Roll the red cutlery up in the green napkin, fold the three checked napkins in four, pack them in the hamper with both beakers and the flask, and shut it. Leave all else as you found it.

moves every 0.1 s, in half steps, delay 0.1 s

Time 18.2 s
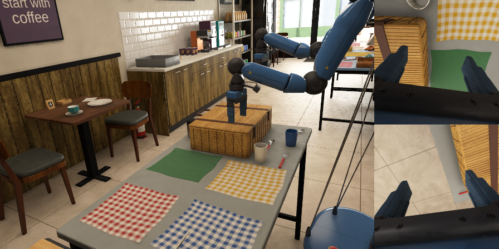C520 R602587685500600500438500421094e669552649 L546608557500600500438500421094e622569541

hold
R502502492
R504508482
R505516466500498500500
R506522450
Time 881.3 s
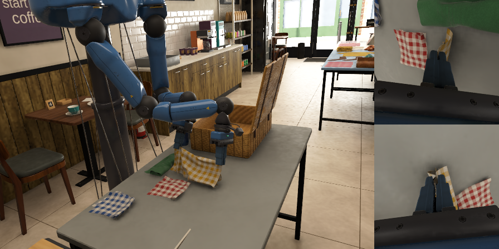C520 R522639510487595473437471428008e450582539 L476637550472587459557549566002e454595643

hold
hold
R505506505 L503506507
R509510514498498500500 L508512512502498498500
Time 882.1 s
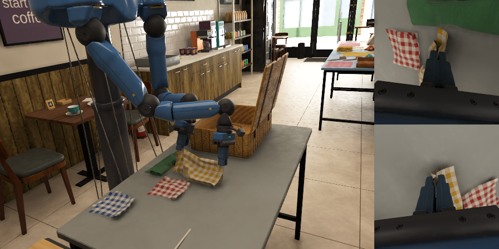C520 R525642514488595470438470428008e452581541 L479640553473588460557548567002e453595644

R511518517 L509520516502498498500
R510518519498498498500 L507522514502498498500
R510518519498496498500 L507522514503498497500
R511520517498496498500 L507522514503498497500
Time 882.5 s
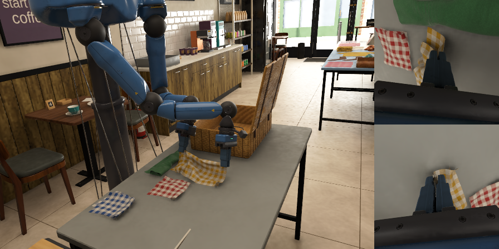C520 R527646518489594469439469427008e455579542 L481645557475589462557545569002e452595646

R511520517498496498500 L508522512505498497500
R511520517 L506522511
R509518514498498498500 L506520511502498498500
R507518514498496498500 L506520511502496498500
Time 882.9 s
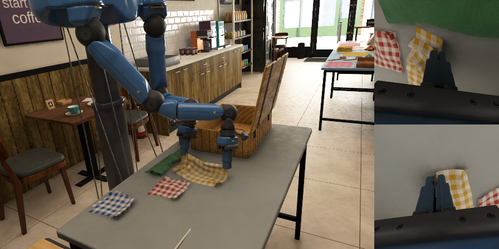C520 R530650521491594468440469426008e457577544 L483650559478591464557542571002e451595647

R507518514 L506520509
R507516514498498498500 L504518509502498498500
R508516512 L504516509
R506518511498498498500 L504516509500500498500
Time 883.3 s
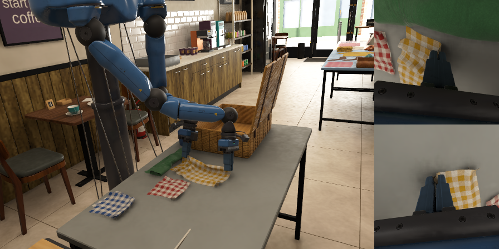C520 R532655525493594466441469425008e460575546 L484655562480592465556540573002e450595648

R506516509 L505516507500500498500
R506514509500498498500 L503516507502498498500
R506514509500498498500 L503516507502498498500
R504514509498498498500 L503514507
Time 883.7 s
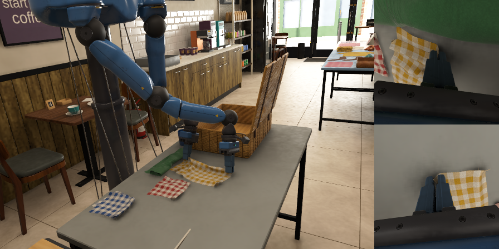C520 R533658527495594466442469425008e461574547 L485658563481592466556539573002e450595648

hold
L502502502
hold
hold
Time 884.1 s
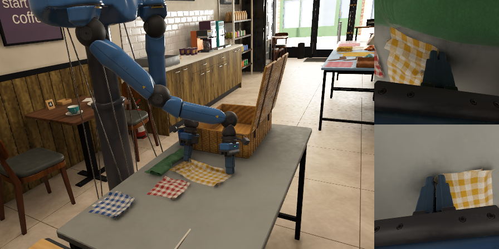C520 R533660528496594465442469424008e463573547 L485660564481592466556539573002e450595648

R500500500
hold
R502500500
R504500501
R502500500
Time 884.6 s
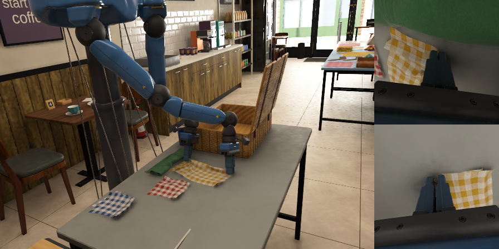C520 R534660528496594465442469424008e463573547 L485660564481592466556539573002e450595648

hold
hold
R497498495500500500506 L497498497502500500510
R494494491500500500518 L493496492502500500520
R490492490 L492494490
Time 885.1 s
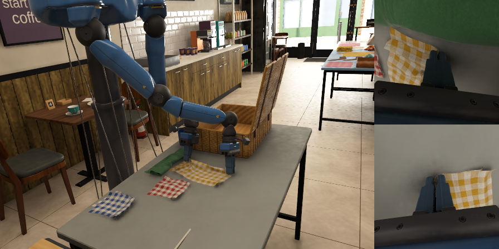C520 R534660528496594465442469424008e463573547 L485660564481592466556538574002e450595648

R493494492 L495492493500500498500
R503498505505500497500 L505496505506500493500
R515500517512500492500 L514502519515500489503
R519498526519502488500 L521498527519500486500
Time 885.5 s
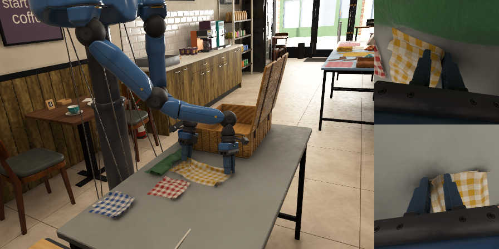C520 R533659527497594466442471424026e460575546 L485659563483593468557535574022e450595648

R521490527521502486504 L522488529522502484504
R514474521522506490500 L519472525522504484500
R504458511524510493507 L515458515518510483504
R484458497521518496500 L515458507513518486500
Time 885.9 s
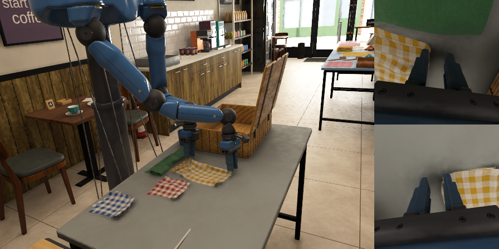C520 R537656532505598481438488422026e457577545 L489656569494598483561517578029e451595647

R468466485518526502507 L517466497508526491504
R461476480514530503500 L519474490504532493500
R458482477509532504504 L519480486501534494503
R456484476509532504500 L519482486501532496500
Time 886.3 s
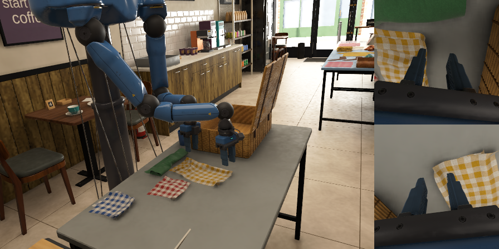C520 R531648530504600494425499434036e450582541 L493648569500600490575506565037e453595644

R456482476509532504503 L517482487499532496504
R456482476509532504500 L517482485499532496500
R456484476507532504504 L517484485499532496503
R456486478507532504500 L515486485499534496500
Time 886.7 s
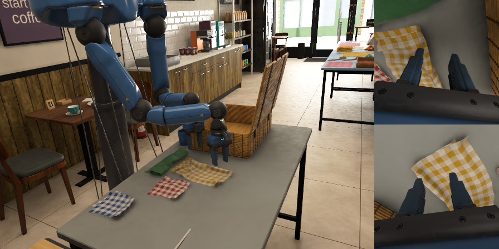C520 R522644524500600501411501454043e443586539 L497644566501599490589504545044e456595640

R459486481509532504503 L516488483498534498503
R463488484508534502500 L516490483498532498500
R464492488506534501503 L514492483498532498503
R465494493506532501500 L512492480498532498500
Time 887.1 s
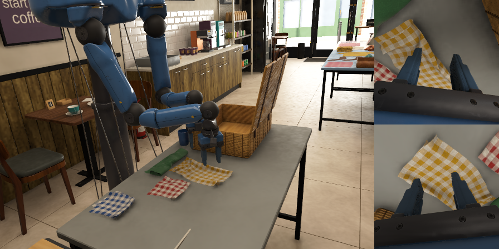C520 R512641520500600507402501478050e436589537 L501642562500599489598502520050e458595636

R468496495504532501503 L512494480498532498503
R469498500504534501500 L512496480498532500500
R471500502504534501503 L512500480498532500503
R472502504504532501500 L513500478498532500500
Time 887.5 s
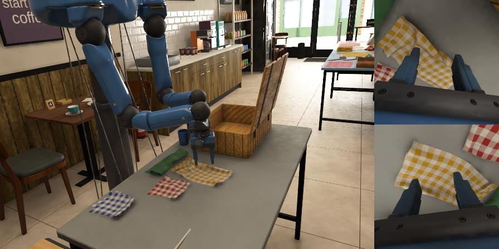C520 R505640519502599511400501504056e429591538 L504641558498599488600501495056e461595631

R472504504502532500503 L511502478498534500503
R474504505502534500500 L511502478498534500500
R474504507502534498503 L511502478498532500503
R474504507502532498500 L513502478496532499500
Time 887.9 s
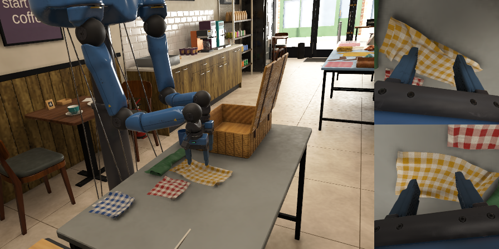C520 R499641520505599512404501530062e422593540 L506641553495599487595501470062e465594626

R474502505502532500500 L510504480498530502500
R479502504502528500500 L508502481498526502500
R481504504502524500503 L507502485498522500503
R487502503502516500500 L506502489498516500500
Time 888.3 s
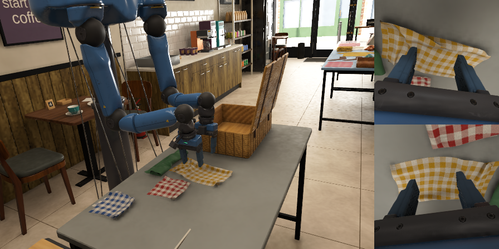C520 R494642521508599512414501551065e415594542 L509642548491599487586501449065e469592621

R491500502500510500500 L504500493500510500500
R496500501500506500500 L501498496500506500500
hold
hold
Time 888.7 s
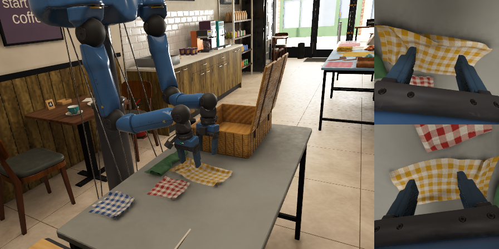C520 R492642522509599512420500560068e412595543 L509642546490599487581500441068e470591619

hold
R501510504 L498510500
R504522511500502498500 L495524497498502500500
R507532516500504498500 L491534492498504500500
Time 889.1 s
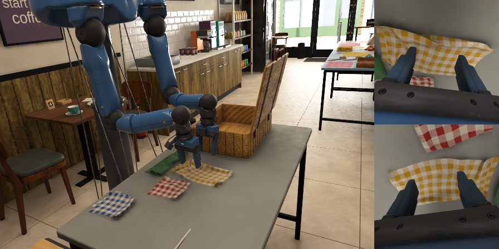C520 R492644522509599512420500560068e412595543 L509644546490599487581500441068e470592620

R506536520502506498500 L492538490498506502500
R506540520502506498500 L492540490500506502500
R506540520500504498500 L491540492500504500500
R505532513500504500500 L493534494498504500500
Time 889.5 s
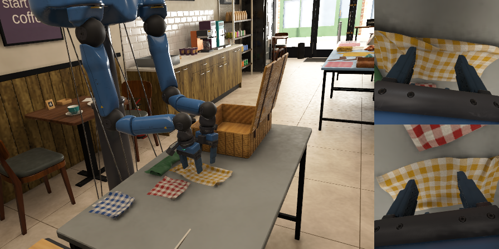C520 R493652526511599513422500563068e411595544 L507652544489598487578500437068e470591619

R503526507 L496526499
R502520502 L500518502
R500516502 L500514500
R500512500 L500514500
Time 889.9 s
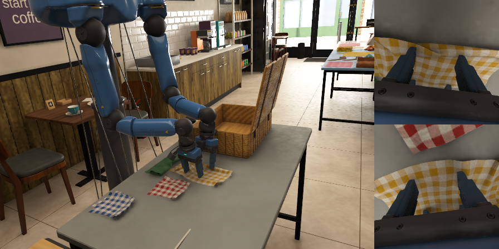C520 R494658528511599513423500564068e411595544 L507658544489598486577500436068e470591619

R500514500 L500514500
R500512500 L500512500
R500510500 L500510500
R500506500
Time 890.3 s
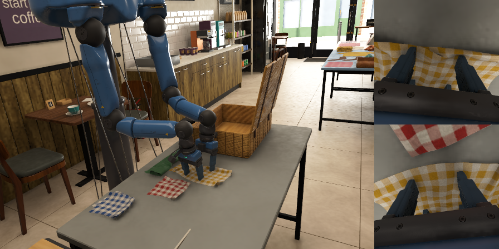C520 R494661528511599513423500564068e412595544 L507661544489598486577500436068e470591618

hold
R500506500 L500506500
hold
R500506500500500498493 L500506500500500500493
hold
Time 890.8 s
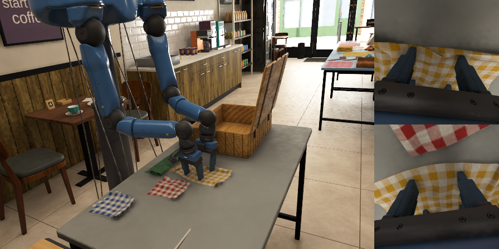C520 R494661528511599513423500564068e412595544 L507661544488598486577500436068e470591618

hold
L500506500500500500504
hold
hold
L500506500498500500497
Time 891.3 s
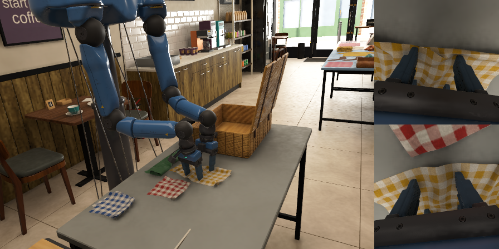C520 R494661528511598513423500564061e412595544 L507661544488598486577500436062e470591618

hold
L500506500500500500500
L500506500500500500509
L500506500500500500490
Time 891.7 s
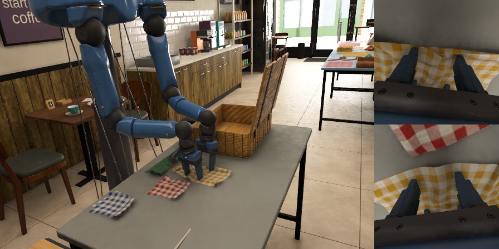C520 R494661528511598513423500564061e412595544 L507661544488598486577500436061e470591618

hold
hold
hold
L500506500500500500509
